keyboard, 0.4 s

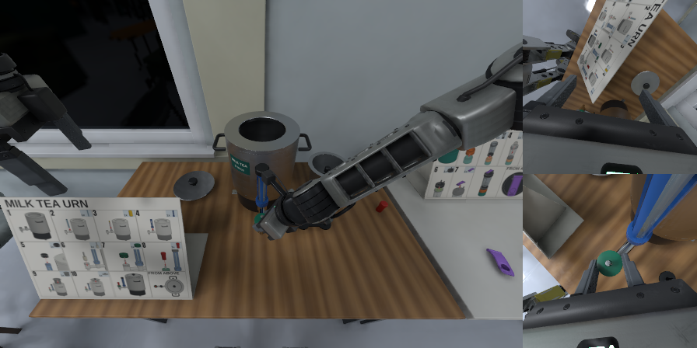R 4 425 246, -43 85 31, 58 0 81, 40. L -329 197 225, 0 100 0, -34 0 94, 110. Base. Head 0 45. Camera 587, 0 71 71, 100 0 0

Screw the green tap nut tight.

R> f1 e46 x12
